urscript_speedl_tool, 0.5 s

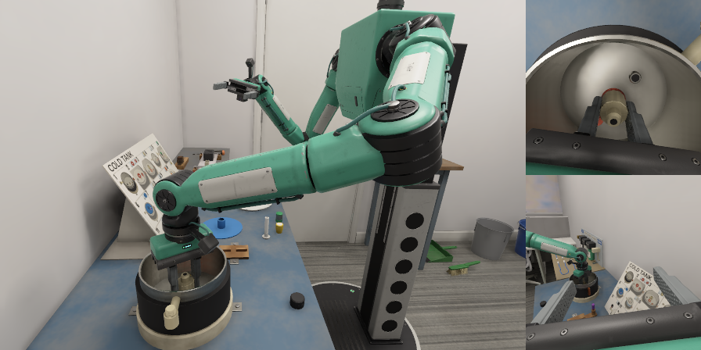R -108 40 993, -41 8 -91, -90 -21 38, 110. L -145 409 471, 0 100 0, -82 0 -57, 33. Base. Camera 471, 1 32 95, 100 -4 0

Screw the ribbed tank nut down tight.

speedl(in_tool([0.000, 0.000, 0.000, 0.00, 0.00, 0.00]), a=5) # right
rq_move(0) # right
speedl(in_tool([0.000, 0.001, 0.000, 0.00, 0.00, 1.94]), a=5) # left
rq_move(191) # left
set_base([0.000, 0.000, 0.000])
